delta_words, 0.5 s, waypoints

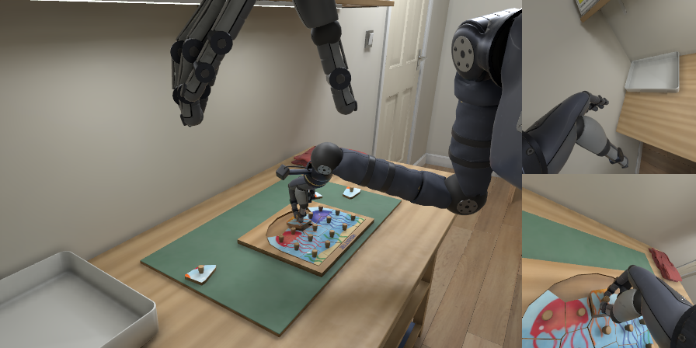R 96 492 928, 0 100 0, -35 0 94, 2, tips 16 34 124, 16 57 126, 7 44 66, -10 41 59, -21 40 54. L 8 61 301, 0 100 0, 99 0 12, 96, tips 15 12 123, 21 -106 124, 4 -106 125, -13 -107 122, -28 -104 102. Base. Camera 543, 0 37 93, 100 1 0

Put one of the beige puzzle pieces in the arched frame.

R right 4 down 10 tipaway 0 close 2t500506498i500495499m500500500r500500500l500500500 L right 0 B500500500
